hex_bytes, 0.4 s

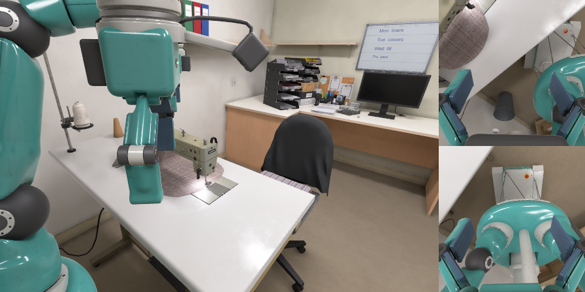R -64 120 206, 0 100 0, 9 0 -100, 96. L -118 138 571, 0 100 0, 9 0 -100, 96. Camera 1299, 1 40 92, 100 -2 0

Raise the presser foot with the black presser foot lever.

8068008028008008000008067AE8B97BD87D7AC000
